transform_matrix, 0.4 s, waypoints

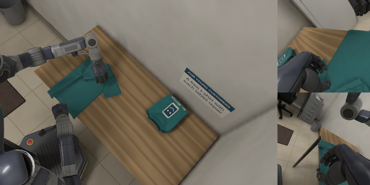R 236 71 863, 1 14 -99, 0 99 14, 23, tips 15 28 124, 21 66 125, 4 66 125, -13 66 121, -27 68 109. L 499 196 873, 0 0 -100, 9 100 0, 26, tips 15 -26 124, 21 -67 125, 4 -67 125, -13 -68 121, -28 -70 110. Base. Camera 338 -416 2163, 24 31 -92, 90 -42 10
right matrix: -1.000 0.001 0.008 0.236 0.002 0.990 0.143 0.071 -0.008 0.143 -0.990 0.863; gripper: 0.023; thumb: 0.015 0.028 0.124; index: 0.021 0.066 0.125; middle: 0.004 0.066 0.125; ring: -0.013 0.066 0.121; little: -0.027 0.068 0.109
left matrix: -0.996 0.086 0.004 0.499 0.086 0.996 -0.002 0.196 -0.005 -0.001 -1.000 0.873; gripper: 0.026; thumb: 0.015 -0.026 0.124; index: 0.021 -0.067 0.125; middle: 0.004 -0.067 0.125; ring: -0.013 -0.068 0.121; little: -0.028 -0.070 0.110
base: 0.000 0.000 0.000

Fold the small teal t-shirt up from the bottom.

right matrix: -1.000 0.001 0.007 0.237 0.002 0.990 0.142 0.071 -0.007 0.142 -0.990 0.863
left matrix: -0.996 0.086 0.004 0.502 0.086 0.996 -0.003 0.197 -0.004 -0.003 -1.000 0.871; thumb: 0.015 -0.025 0.124; little: -0.027 -0.070 0.110
base: -0.004 0.002 -0.024
